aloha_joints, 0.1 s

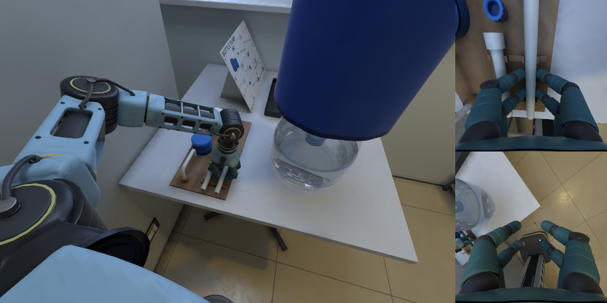R joints 125 69 -100 108 -75 91 -32, 470 -287 1058, 27 13 -95, -29 -93 -21, 30, tips 19 -23 131, 19 23 131, -19 23 131, -19 -23 131. L joints 83 58 -107 100 -100 72 -27, 453 296 735, -3 8 -100, 31 -95 -8, 13, tips 19 14 132, 19 -15 132, -19 -15 132, -19 14 132. Torso joints 614. Base. Head 35 48. Camera 118 45 1313, 55 38 -74, 57 -82 0
[1.453, 1.007, -1.875, 1.741, -1.750, 1.261, -0.472, 0.12, 0.019, 0.014, 0.132, 0.019, -0.015, 0.132, -0.019, -0.015, 0.132, -0.019, 0.014, 0.132, 2.177, 1.211, -1.743, 1.885, -1.312, 1.584, -0.555, 0.26, 0.019, -0.023, 0.131, 0.019, 0.023, 0.131, -0.019, 0.023, 0.131, -0.019, -0.023, 0.131, 0.614, 0.000, 0.000, 0.000, 0.611, 0.837]

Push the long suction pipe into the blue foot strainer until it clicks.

[1.454, 1.007, -1.874, 1.743, -1.749, 1.262, -0.470, 0.00, 0.019, -0.014, 0.114, 0.019, 0.025, 0.102, -0.019, 0.025, 0.102, -0.019, -0.025, 0.103, 2.178, 1.211, -1.743, 1.885, -1.312, 1.584, -0.555, 0.27, 0.019, -0.023, 0.131, 0.019, 0.023, 0.131, -0.019, 0.023, 0.131, -0.019, -0.023, 0.131, 0.614, 0.000, 0.000, 0.000, 0.610, 0.837]
